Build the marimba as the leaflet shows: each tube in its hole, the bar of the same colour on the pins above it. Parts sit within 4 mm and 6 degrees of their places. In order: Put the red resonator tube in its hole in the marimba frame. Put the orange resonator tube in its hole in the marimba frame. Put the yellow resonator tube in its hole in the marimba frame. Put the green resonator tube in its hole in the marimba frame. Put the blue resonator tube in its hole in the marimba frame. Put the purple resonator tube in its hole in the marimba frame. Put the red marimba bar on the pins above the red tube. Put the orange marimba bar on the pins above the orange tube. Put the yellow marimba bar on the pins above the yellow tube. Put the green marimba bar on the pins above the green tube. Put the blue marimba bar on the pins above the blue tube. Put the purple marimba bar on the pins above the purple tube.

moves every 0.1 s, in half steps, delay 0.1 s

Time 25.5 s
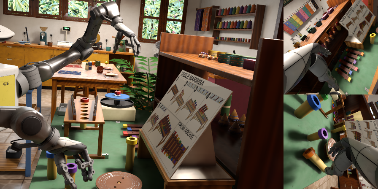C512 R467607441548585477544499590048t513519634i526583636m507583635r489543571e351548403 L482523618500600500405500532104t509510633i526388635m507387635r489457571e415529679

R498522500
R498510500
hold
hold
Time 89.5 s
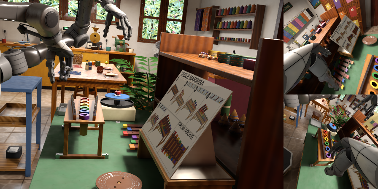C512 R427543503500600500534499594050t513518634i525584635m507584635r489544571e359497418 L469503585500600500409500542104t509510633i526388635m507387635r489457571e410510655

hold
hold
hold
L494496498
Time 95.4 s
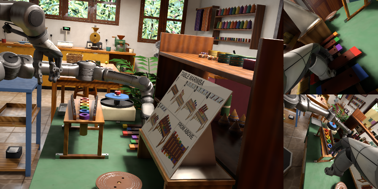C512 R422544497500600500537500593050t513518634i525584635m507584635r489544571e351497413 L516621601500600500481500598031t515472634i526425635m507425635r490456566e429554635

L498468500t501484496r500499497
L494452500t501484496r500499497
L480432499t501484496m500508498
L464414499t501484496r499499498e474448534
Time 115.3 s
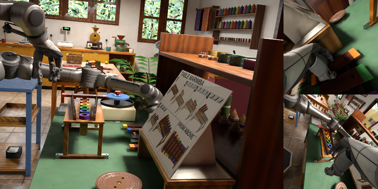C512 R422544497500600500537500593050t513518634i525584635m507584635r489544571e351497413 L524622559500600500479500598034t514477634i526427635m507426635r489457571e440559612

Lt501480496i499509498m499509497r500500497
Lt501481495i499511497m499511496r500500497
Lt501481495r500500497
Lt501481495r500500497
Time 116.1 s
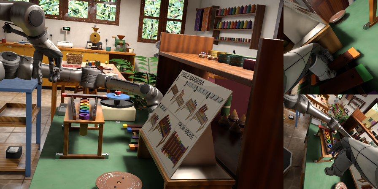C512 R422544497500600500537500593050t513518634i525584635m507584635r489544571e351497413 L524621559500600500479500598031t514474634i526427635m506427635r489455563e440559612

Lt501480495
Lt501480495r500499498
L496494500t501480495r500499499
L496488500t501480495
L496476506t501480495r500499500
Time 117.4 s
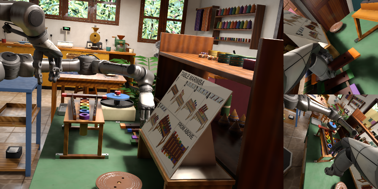C512 R422544497500600500537500593050t513518634i525584635m507584635r489544571e351497413 L510598565501600501479500598031t514474634i526428635m507427635r489453560e430544633

L425426517t500480495
L425426517t500480495
L425426517t500480495
L423428519t500480495e451452539
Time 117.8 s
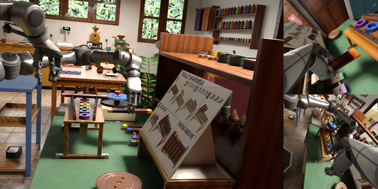C512 R422544497500600500537500593050t513518634i525584635m507584635r489544571e351497413 L494582569501600501479500598031t514474634i526428635m507427635r489453560e420534646

L418436520t500480495
L412446524t500480495
L408456528t500480495
L404468529t500480495
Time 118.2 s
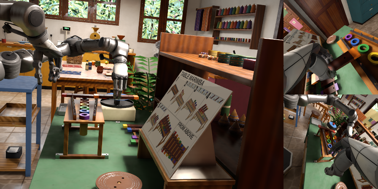C512 R422544497500600500537500593050t513518634i525584635m507584635r489544571e351497413 L476568574501600501479500598031t514474634i526428635m507427635r489453560e406523656

L401482533500502502500t500480495
L401490535t500480495
L401494535500502502500t500480495
L410506532t500480495
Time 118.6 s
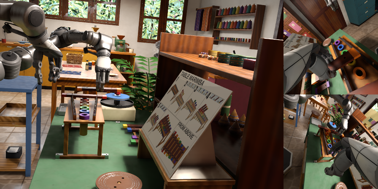C512 R422544497500600500537500593050t513518634i525584635m507584635r489544571e351497413 L455564581502600501480500598031t514474634i526428635m507427635r489453560e386513664

L430520525498502502500t500480495
L455530515t500480495
L482532505t500480495
L494524500t500480495
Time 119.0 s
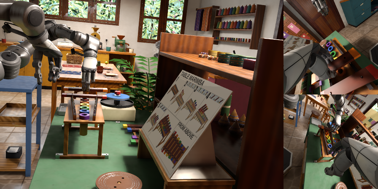C512 R422544497500600500537500593050t513518634i525584635m507584635r489544571e351497413 L440568587502600500481501598031t514474634i526428635m507427635r489453560e370506666

L498514500t500480495
Lt500480495
L496500500t500480495
Lt500480495
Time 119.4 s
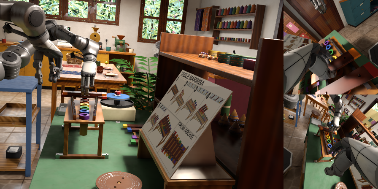C512 R423544497500600500537500593050t513518634i525584635m507584635r489544571e351497413 L440572587501600500481501598031t514474634i526428635m507427635r489453560e370506666

Lt500480495
Lt500480495
Lt500480495
Lt500480495
L498500500502500502500t500480495
L498506500t500480495
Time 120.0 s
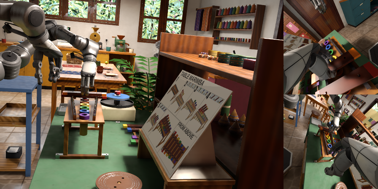C512 R422544497500600500537500593050t513518634i525584635m507584635r489544571e351497413 L440572587501600500481501598031t514474634i526428635m507427635r489453560e370506666

L498510500t500480495m499511496
L498512500500498500500t500480495
L496510500t500480495
L496506498t500480495
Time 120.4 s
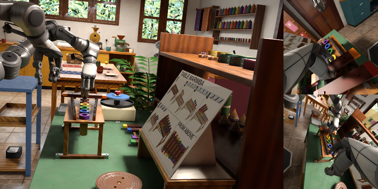C512 R422544497500600500537500593050t513518634i525584635m507584635r489544571e351497413 L440575587500600500480500598031t514475634i526428635m507428635r489453560e372506666

L498502498t500480495
Lt500480495
Lt500480495
Lt500480495
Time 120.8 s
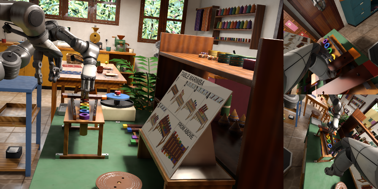C512 R422544497500600500537500593050t513518634i525584635m507584635r489544571e351497413 L440576587500600500480500598031t514475634i526428635m507428635r489453560e372506666

L496500500t500485496i499507498m500508497
L496508500t500495499i500502499m500503499
L496514500t500501500i500499500m500499500
L496510500
Li500499500m500499500
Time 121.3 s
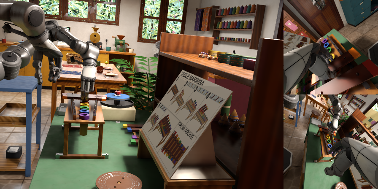C512 R422544497500600500537500593050t513518634i525584635m507584635r489544571e351497413 L440578587499600500480500598033t514476634i526427635m507427635r489453560e372506666

L498494498t500501500i500499500m500499500
L498486498t500502500i500497500m500497500
L498470500t499505500i500493500m500493500r500501503
L502458502i500494500m500494500r500503506
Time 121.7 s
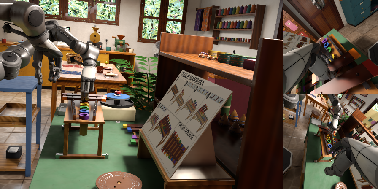C512 R422544497500600500537500593050t513518634i525584635m507584635r489544571e351497413 L440578587500600500480500598036t514478634i526425635m507425636r489453560e372506666

L521456514t500501500r500503507
L544464527r500502507
L567480541
L583494550t500499500r500500503
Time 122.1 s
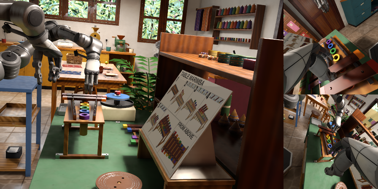C512 R422544497500600500537500593050t513518634i525584635m507584635r489544571e351497413 L445569590500600500480500598045t513480634i526419635m507419636r489456568e373507666

L587504552r500500502
L587512552
L585524552
L581536550
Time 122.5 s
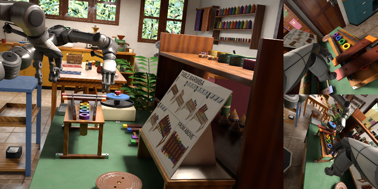C512 R423544497500600500537500593050t513518634i525584635m507584635r489544571e351497413 L464570602499600500480500598044t514479634i526419635m507419636r489457571e384512664

L577548548502500498500
L573558543
L569564543
L567568541
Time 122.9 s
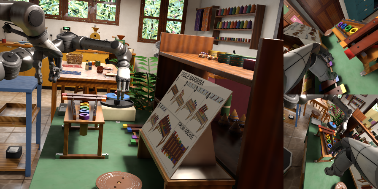C512 R422544497500600500537500593050t513518634i525584635m507584635r489544571e351497413 L482580613499600500481500598044t514479634i526419635m507419636r489457571e398521661

L565568541e565548466
L565568541
L567566541
L565568539
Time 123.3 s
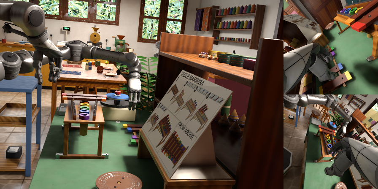C512 R422544497500600500537500593050t513518634i525584635m507584635r489544571e351497413 L497595622499600499481500598044t514479634i526419635m507419636r489457571e411531654

L554570532
L538568523
L519552513
L502534504
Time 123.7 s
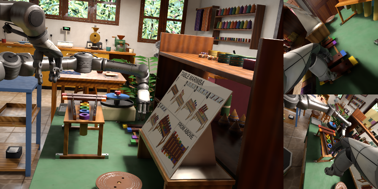C512 R423544497500600500537500593050t513518634i525584635m507584635r489544571e351497413 L510611629499600499480501598044t514479634i526419635m507419636r489457571e425545642

L496520500
L496510498502502498500
hold
hold
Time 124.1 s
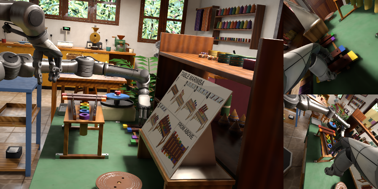C512 R422544497500600500537500593050t513518634i525584635m507584635r489544571e351497413 L510617630500600500481500598044t514479634i526419635m507419636r489457571e426549640

hold
L496496500
L496498500t500498500i500502500m500502500
L496510498t501495500i500505500m500506500
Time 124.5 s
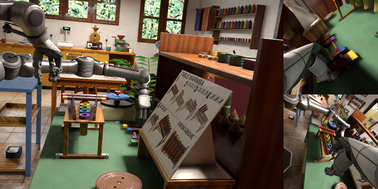C512 R422544497500600500537500593050t513518634i525584635m507584635r489544571e351497413 L511617630500600501481499598044t514479634i526419635m507419636r489457571e426549640

L496520498498498498500t501495500
L496518498t501495500i500505500m500506500
L494510500t501496500i500505500m500501500
Lt500501500i500505500
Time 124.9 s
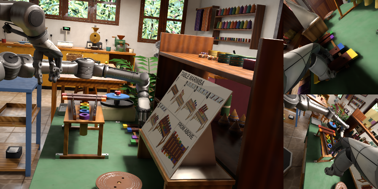C512 R422544497500600500537500593050t513518634i525584635m507584635r489544571e351497413 L511621630501600500480500598034t514475634i526425636m507425636r489457571e426551640

L496498500t500496499i499502499m500503499
Lt501489498i499504499m500506498r500500497
L496498498t502481495i499506498m500509497
Lt502482495i499507498r500500497
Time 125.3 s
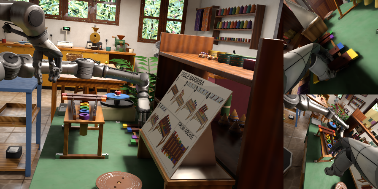C512 R422544497500600500537500593050t513518634i525584635m507584635r489544571e351497413 L511621630501600500480500598032t514474634i526426635m507426635r489457570e426551640

Lt501482496i499508498m499509497r500500497
Lt501483496i499509498r500500497
Lt501483496r500500497
L496492500t501483496m500509497r500499497
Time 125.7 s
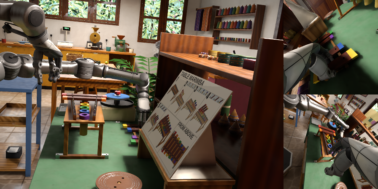C512 R422544497500600500537500593050t513518634i525584635m507584635r489544571e351497413 L510621630501600500480500598031t515473634i526426635m506426635r489457566e426551640

L496484500t501483496i499508498r500499497
L496470498t501483496r500499497e509486491
L494452496t501483496r500499497
L485430489t501483496
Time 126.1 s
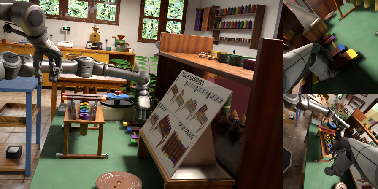C512 R423544497500600500537500593050t513518634i525584635m507584635r489544571e351497413 L511617630500600500481500598031t515473634i526426635m507426635r489455562e426549640

L473414480t501483496r500499499
L464404471500500500500t501483496r500498499
L456402467t501483496
L452402465t501483496
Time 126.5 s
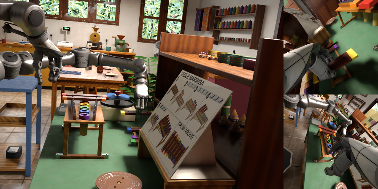C512 R422544497500600500537500593050t513518634i525584635m507584635r489544571e351497413 L505599625501600501480500598031t515473634i526426635m507426635r489454560e418538648

L453402463t501483496
L453402461t501483496
L451406458t501483496
L441416454t501483496
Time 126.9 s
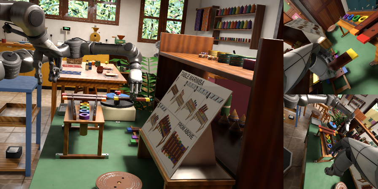C512 R422544497500600500537500593050t513518634i525584635m507584635r489544571e351497413 L495578617501600501480500598031t515473634i526426635m507426635r489453560e408527655

L432430445t501483496
L422450438t501483496
L416468434t501483496
L413484430t501483496
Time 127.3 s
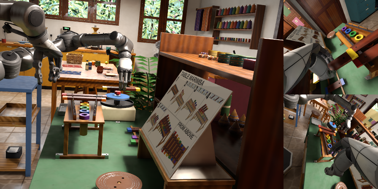C512 R422544497500600500537500593050t513518634i525584635m507584635r489544571e351497413 L480565605501600501480499598031t515473634i526426635m507426635r489453560e398519660

L413492430t500483496
L413496430t500483496
L413498430t500483496e473492508
L413498428t500483496e479498509
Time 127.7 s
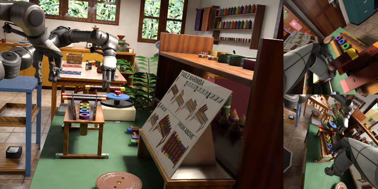C512 R422544497500600500537500593050t513518634i525584635m507584635r489544571e351497413 L461564590501600501480499598031t515473634i526426635m507426635r489453560e388513663

L415500430t500483495
L428512443t500483495
L445526456t500483496
L470530476t500483496
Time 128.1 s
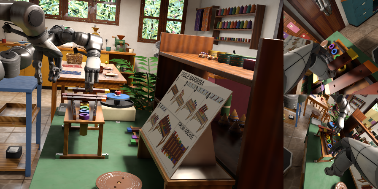C512 R422544497500600500537500593050t513518634i525584635m507584635r489544571e351497413 L445566576501600501480499598031t515473634i526426635m507426635r489453560e383512665

L489530491t500483496
L496520498t500483496
L498510500t500483496
Lt500483496
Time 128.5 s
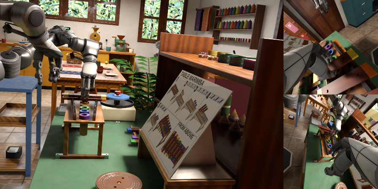C512 R423544497500600500537500593050t513518634i525584635m507584635r489544571e351497413 L442572574500600500480500598031t515473634i526426635m507426635r489453560e383512665

L496498498t500483496
Lt500483496
Lt500483496
Lt500483496
Lt500483496
L498498500t500483496
Lt500483496
Lt500483496
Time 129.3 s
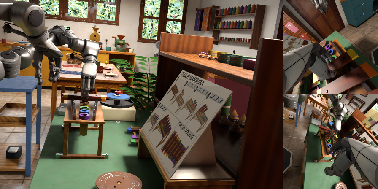C512 R422544497500600500537500593050t513518634i525584635m507584635r489544571e351497413 L443572574501600500481500598031t515473634i526426635m507426635r489453560e383512665

Lt500483496
Lt500483496
Lt500483496
L498500498t500483496
L498504498t500483496
L498508498t500483496
L496510500t500483496
L496510500t500483496
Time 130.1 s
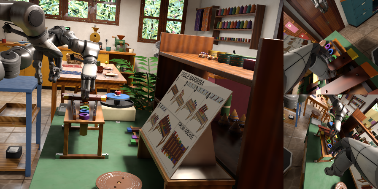C512 R422544497500600500537500593050t513518634i525584635m507584635r489544571e351497413 L443574574500600500481500598031t515473634i526426635m507426635r489453560e384512665

L498508500t500483496
L498504500t500483496
Lt500483496
Lt499483496
